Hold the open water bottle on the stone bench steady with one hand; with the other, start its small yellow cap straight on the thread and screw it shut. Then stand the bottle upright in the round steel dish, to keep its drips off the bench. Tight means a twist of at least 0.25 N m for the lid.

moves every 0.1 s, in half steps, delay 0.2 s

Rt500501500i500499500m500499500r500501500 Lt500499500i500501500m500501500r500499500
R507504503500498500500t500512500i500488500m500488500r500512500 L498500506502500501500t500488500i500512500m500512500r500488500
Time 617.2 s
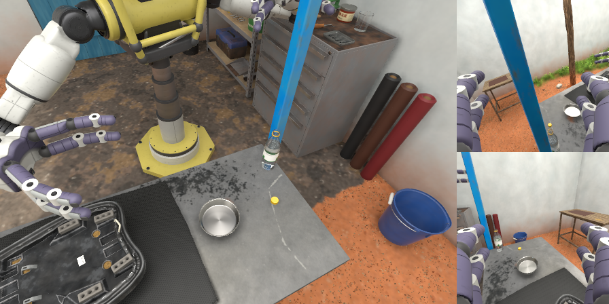C548 R426615340600507501501501400202t529383735i529616735m471616735r471384735e284672420 L554568463505507400403525497202t529617735i529383734m471383734r471617734e609624628

R520510511500496503500 L492500517504500501500i500512500m500512500r500488500
R538520520500492503500t500510500i500489500m500489500r500511500 L483498530510502500500t500490500i500511500m500511500r500489500
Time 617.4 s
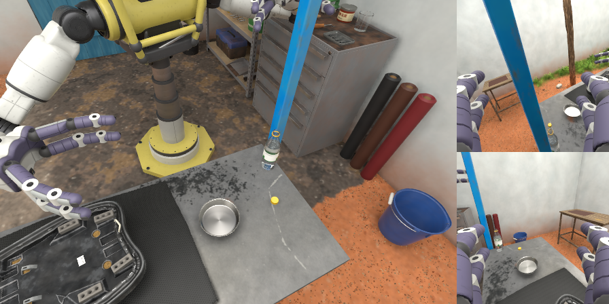C548 R427615340600507502502501400201t529387735i529613735m471613735r471387735e285672420 L554568463504507400403525498201t529613735i529387735m471387735r471613735e609624629

R558530531499488504500t500506499i500490499m500490499r500510499 L472496542514502501500t500494500i500511500m500511500r500489500
R573538537499484507500t500505500i500489500m500489500r500511500 L463502547517504504500t500495500i500511500m500511500r500489500
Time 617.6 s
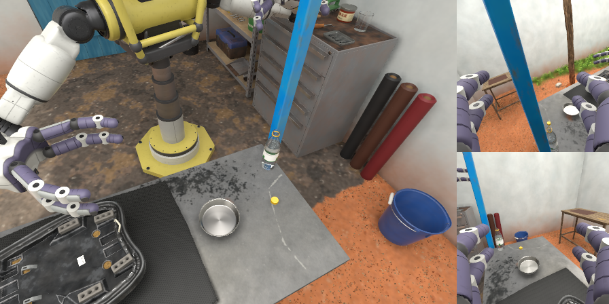C548 R430617343600508505504501400183t529396735i529604735m471604735r471396735e286672419 L552568466504510401403525499183t529605735i529396735m471396735r471604735e609622630

R580540544499484507500t500506500i500489500m500489500r500511500 L457506548522504505500t500494500i500511500m500511500r500489500
R586542546498482509500t500507500i500488500m500488500r500511500 L451512543522506505500t500493500i500511500m500511500r500489500
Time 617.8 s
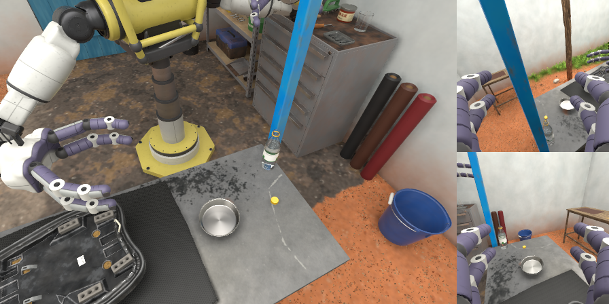C548 R438622347599511510510501401172t529399735i529597735m471597735r471403735e290672416 L548568471503516401403523501172t529601735i529403735m471403735r471597735e609617632

R589542546498482509500t500508500i500489500m500489500r500511500 L444520532525508504500t500492500i500511500m500511500r500489500
R590542544498482509500t500508500i500489500m500489500r500511500 L445532518525508504500t500492500i500511500m500511500r500489500
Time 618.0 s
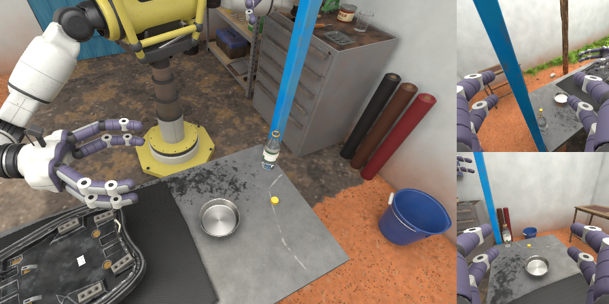C548 R448626352598514517517501401162t529403735i529590735m471590735r471409735e295672413 L543570477501523403402521504162t529597735i529409735m471409735r471591735e610613632

R589542546498482509500t500509500i500488500m500488500r500511500 L442536505520508503500t500492500i500511500m500511500r500489500
R589540546498482509500t500509500i500488500m500488500r500511500 L445540492517508504500t500492500i500512500m500512500r500489500
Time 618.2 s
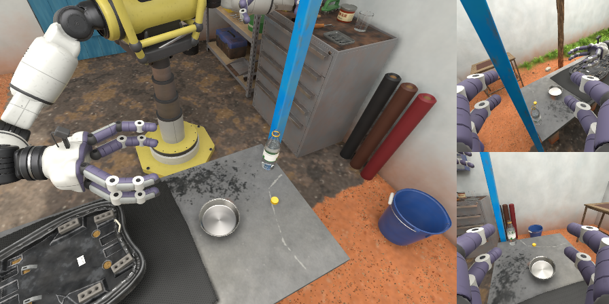C548 R458631357596517524524501403149t529409735i529583735m471583735r471416735e302672409 L537574479498532405402519508150t529591735i529416735m471416735r471584735e610609629

R592540545497482508500t500509500i500488500m500488500r500511500 L450546483515508504500t500491500i500512500m500512500r500488500e499492450
R590540544497482508500t500509500i500495500m500495500r500505500 L455548477512508504500t500491500i500505500m500505500r500495500e498500455
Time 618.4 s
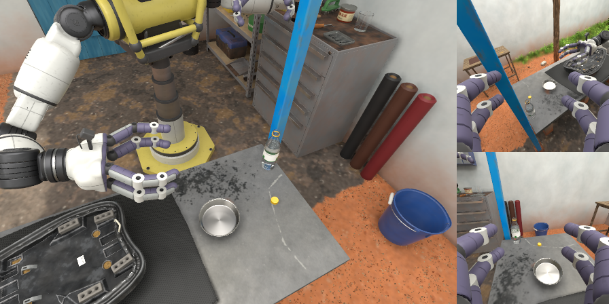C548 R467636363593520531531501405136t529415735i529576735m471576735r471423735e310673406 L531578478495537407402517512138t529586735i529423735m471423735r471577735e610608623

R591540547495482509500t500510500i500495500m500495500r500505500 L456548472510508503500t500490500i500505500m500505500r500495500
R588542544495484509500t500510500r500504500 L465544470507506503500t500490500i500503500m500503500r500496500
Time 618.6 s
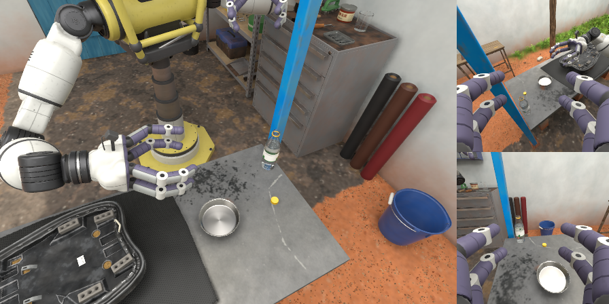C548 R477640368590522538538501408125t529420735i529570735m471570735r471429735e320674403 L525584476493542409402515515126t529581735i529429735m471429735r471571735e610608618

R586542546497486507500t500499500i500498500m500498500r500501500 L468542472506506502500t500490500
R588544544495486506500t500506500i500486499m500486499r500515499 L476536476503504502500t500495499i500513499m500513499r500487499
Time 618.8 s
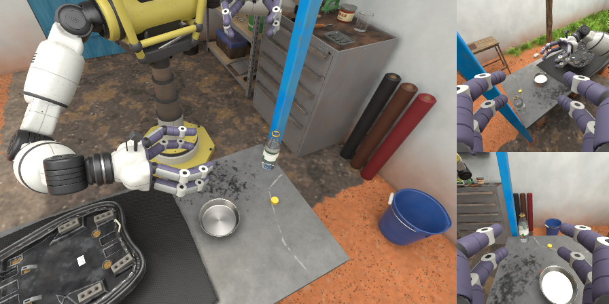C548 R487645373586526543545501411117t529427735i529569735m471569735r471430735e329674401 L521589473490544411403514517118t529574735i529430735m471430735r471570735e609609612

R589546546496484505500t500504500i500499500m500499500r500501500 L482530478503504502500t500497500i500501500m500501500r500499500
R588548547496486505500t500511499i500488499m500488499r500513499 L488522483t500491499i500512499m500512499r500488499
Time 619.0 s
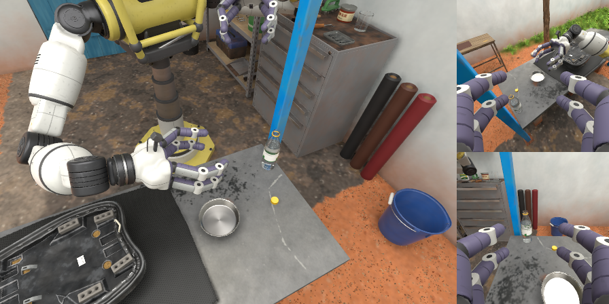C548 R496650378583528548550500413114t529426735i529566735m471566735r471433735e338675400 L518593470489546412403513519110t529569735i529434735m471434735r471566735e609611608

R588550547496486505500t500502500i500507500m500507500r500494500 L490516487t500499500i500494500m500494500r500506500
R582550545496488505500 L495508493r500505500
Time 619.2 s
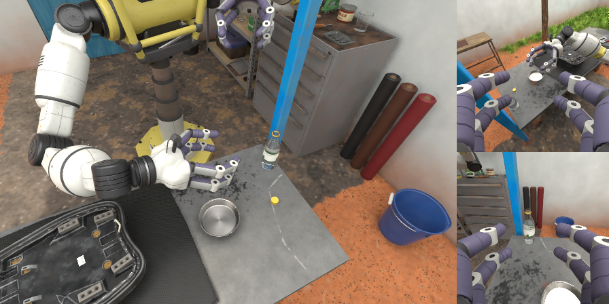C548 R506655384579530554556500417104t529433735i529562734m471562734r471437734e349676399 L516596468488547412403512520104t529567735i529437734m471437734r471563734e608612606

R583556546496488505500
R578560547498488503500
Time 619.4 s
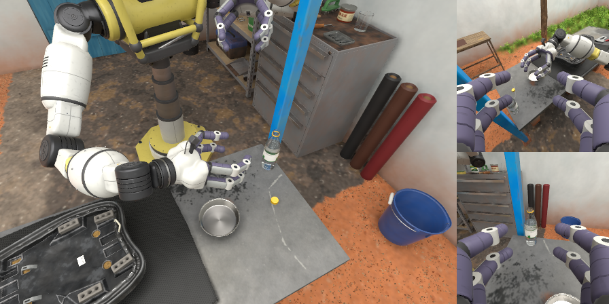C548 R515661389575531558561500421106t529433735i529565734m471565734r471436734e358676400 L516597467488547412403513520105t529566734i529435734m471435734r471565734e608613605

R575562547499490502500
R568564544497492500500
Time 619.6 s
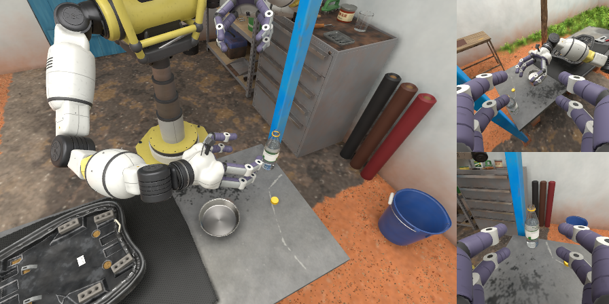C548 R523667394572532562565501424109t529433735i529567734m471567734r471433734e367676401 L516597467488546412403512520109t529567734i529432734m471432734r471567734e608613605

R555558536498494499500
R545554531500496500500
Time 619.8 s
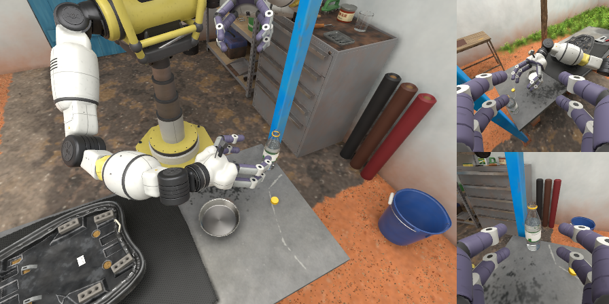C548 R532676401568532566569500428109t529433735i529568734m471568734r471433734e375678403 L516597467488546412403512520109t529567734i529432734m471432734r471567734e608613605

R534546525500498500500
R523534519500500500500
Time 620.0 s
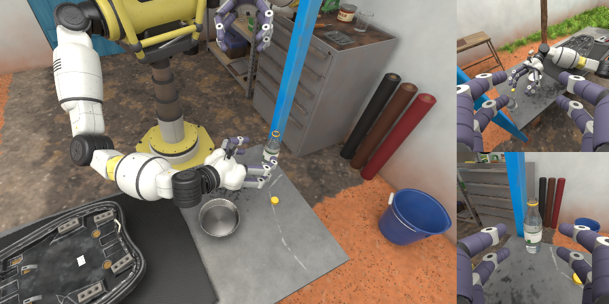C548 R537682404567531567571500430109t529433735i529568734m471568734r471433734e380679406 L516597467488546412403512520109t529567734i529432734m471432734r471567734e608613605

R516524512500500500500
R509514507
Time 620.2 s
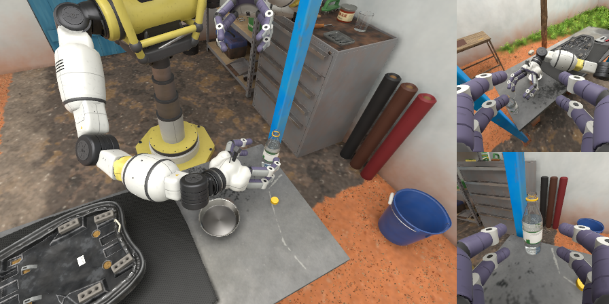C548 R539684405567531568571500430109t529433735i529568734m471568734r471433734e383680407 L516597467488546412403512520109t529567734i529432734m471432734r471567734e608613605

R503506502
hold
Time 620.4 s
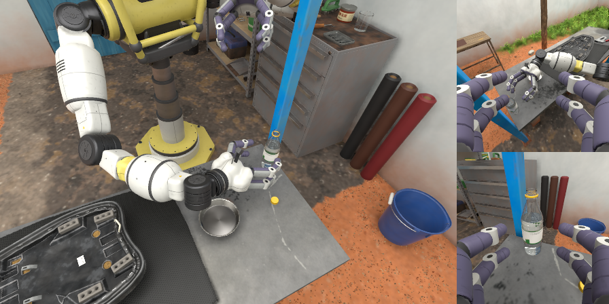C548 R540686406566531568572500430109t529433735i529568734m471568734r471433734e384680408 L516597467488546412403512520109t529567734i529432734m471432734r471567734e608613605

hold
R502500501t500501500i500499500m500499500r500501500
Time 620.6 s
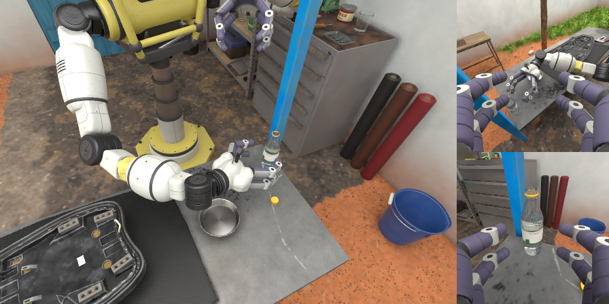C548 R540686406567531568571500430109t529433735i529568734m471568734r471433734e384680408 L516597467488546412403512520109t529567734i529432734m471432734r471567734e608613605

R507504508t500512500i500488500m500488500r500512500
R513508518
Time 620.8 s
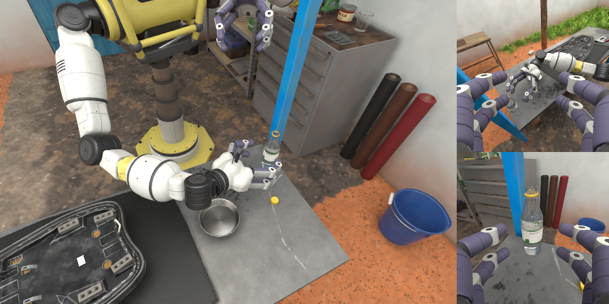C548 R540686406567531568571500430109t529433735i529568734m471568734r471433734e384681408 L516597467487546412403512520109t529567734i529432734m471432734r471567734e608613605

R525514530t500512500i500488500m500488500r500512500
R534520537t500504500
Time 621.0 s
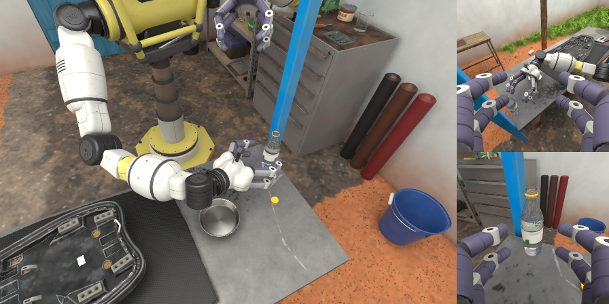C548 R541687408566531568571500430092t529442735i529559734m471559734r471441734e384681409 L516597467488546412403512520109t529567734i529432734m471432734r471567734e608613605

R536522539t500513497i500481497m500481497r500519497
R531518535t500505499i500494499m500494499r500506499
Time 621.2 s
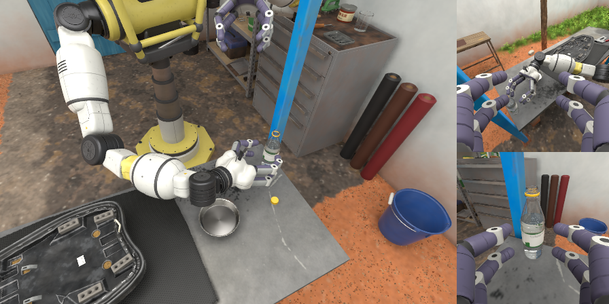C548 R545689412566531568571500430083t529446735i529555734m471555734r471446734e387682410 L516597467488546412403512520109t529567734i529432734m471432734r471567734e608613605

R526512526t500499501i500502501m500502501r500498501
R523512523t500494502r500491502
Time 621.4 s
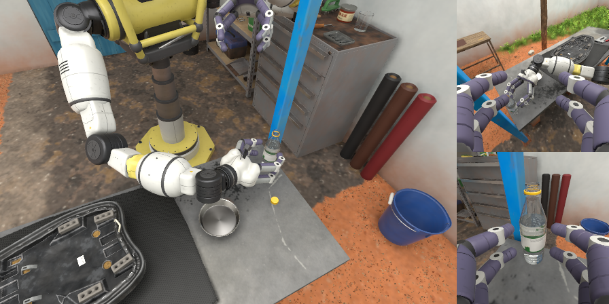C548 R548691416566531568572500430066t529453733i529544733m471544733r471456733e389683412 L516597467488546412403512520109t529567734i529432734m471432734r471567734e608613605

R516510515
R508506509
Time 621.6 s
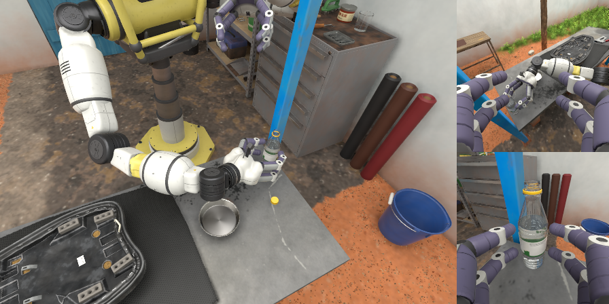C548 R551692419566531568571500430077t529449735i529551734m471551734r471449734e391684413 L516597467488546412403512520109t529567734i529432734m471432734r471567734e608613605

R503500502
R502500501
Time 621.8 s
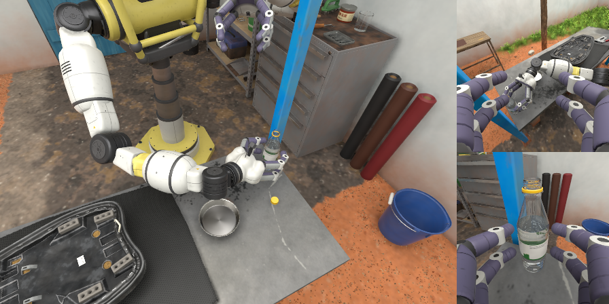C548 R552693420566531568571500430079t529448735i529553735m471553735r471448735e391684414 L516597467488546412403512520109t529567734i529432734m471432734r471567734e608613605

hold
hold
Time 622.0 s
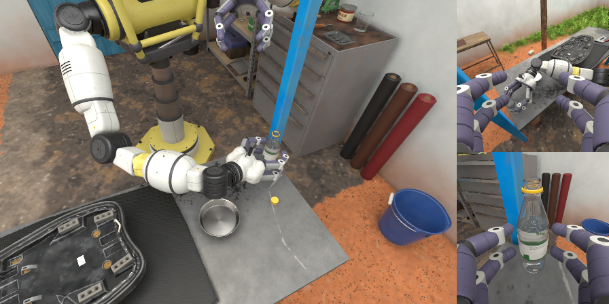C548 R552693420567531568571500430080t529448735i529553735m471553735r471448735e391684414 L516597467488546412403512520109t529567734i529432734m471432734r471567734e608613605

Rt500506500i500495500m500495500r500505500
hold
Rt500506500i500495500m500495500r500505500
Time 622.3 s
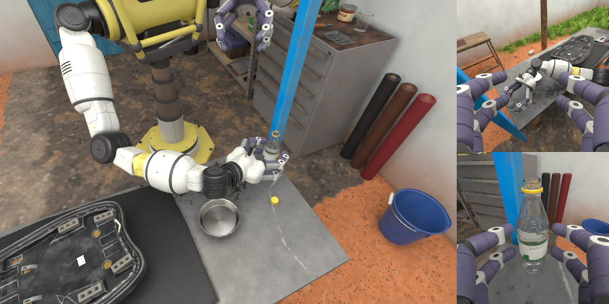C548 R552693420567531568571500430075t529451735i529551735m471551735r471449735e391684414 L516597467487546412403512520109t529567734i529432734m471432734r471567734e608613605

Rt500506500i500494500m500494500r500505500
Rt500506500i500494500m500494500r500505500
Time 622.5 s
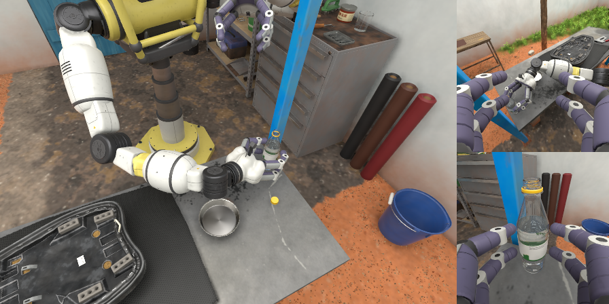C548 R552693420567531568571500430070t529453735i529548735m471548735r471452735e391684414 L516597467487546412403512520109t529567734i529432734m471432734r471567734e608613605

Rt500506500i500494500m500494500r500505500
Rt500506500i500494500m500494500r500505500
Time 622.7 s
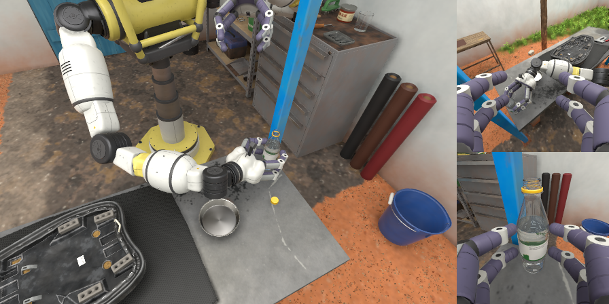C548 R552693420567531568571500430062t529457735i529545735m471545735r471455735e391684414 L516597467487546412403512520109t529567734i529432734m471432734r471567734e608613605

Rt500501500i500494500m500494500r500505500
Ri500499500m500499500r500505500
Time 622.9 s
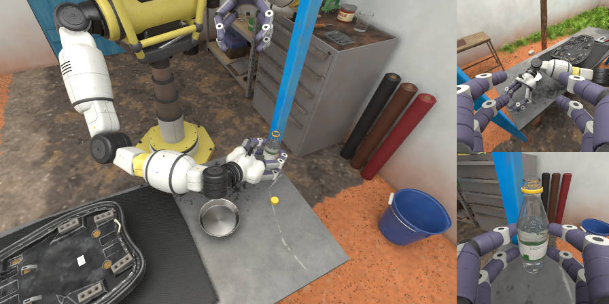C548 R552693420567531568571500430057t529460735i529542735m471542735r471458735e391684414 L516597467487546412403512520109t529567734i529432734m471432734r471567734e608613605

Rt500505499i500496499m500496499r500503499
Rt500511497i500489497m500489497r500510497
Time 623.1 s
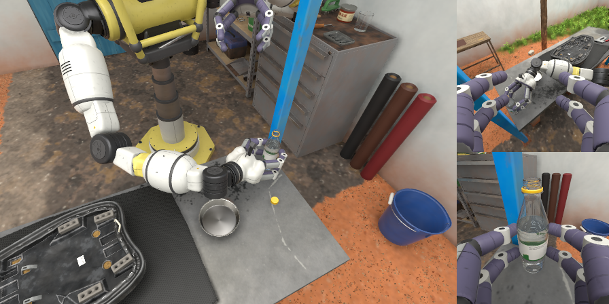C548 R552693420567531568571500430057t529459735i529541735m471541735r471459735e391684414 L516597467487546412403512520109t529567734i529432734m471432734r471567734e608613605

Rt500515496i500481495m500481495r500517495
R500500500t500516495i500479494m500479494r500519495
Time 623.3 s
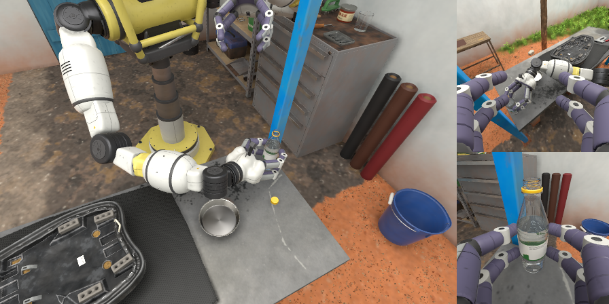C548 R552693420567531568571500430055t529461735i529541735m471541735r471460734e391684414 L516597467487546412403512520109t529567734i529432734m471432734r471567734e608613605

hold
Rt500514496i500482495
